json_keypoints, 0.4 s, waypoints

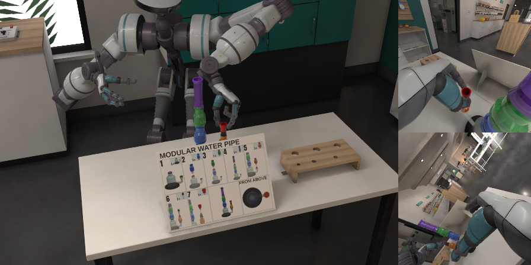R 674 -65 1070, 14 98 -11, 98 -16 -13, 119, tips 21 -14 152, 30 130 154, 6 130 155. L 761 366 977, 53 -13 -84, -23 -97 1, 13, tips 21 -34 153, 23 -81 155, 9 -55 79. Base. Camera 2367 525 1979, -83 -14 -54, -14 99 -4
{"right": {"points": [656.6, -183.2, 1082.7, 605.8, -54.2, 1079.0, 741.8, -76.1, 1060.3], "thumb": [21.4, -13.6, 151.9], "index": [29.9, 129.6, 153.6], "middle": [5.8, 130.3, 154.5]}, "left": {"points": [697.2, 382.4, 1077.7, 756.7, 350.2, 977.2, 764.5, 382.5, 976.9], "thumb": [20.9, -34.3, 153.0], "index": [23.2, -80.8, 154.9], "middle": [8.5, -55.2, 79.3]}, "base": [0.0, 0.0, 0.000]}

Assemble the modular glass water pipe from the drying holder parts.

{"right": {"points": [656.6, -183.2, 1082.5, 605.8, -54.2, 1079.2, 741.8, -76.1, 1060.2], "thumb": [21.2, -13.5, 151.9], "index": [30.0, 129.5, 153.6], "middle": [5.7, 130.2, 154.5]}, "left": {"points": [697.3, 382.3, 1077.9, 756.2, 347.4, 977.5, 765.3, 385.3, 977.2], "thumb": [21.0, -28.8, 153.0], "index": [22.2, -86.6, 154.8], "middle": [8.5, -55.2, 80.3]}, "base": [0.2, 0.0, 0.000]}
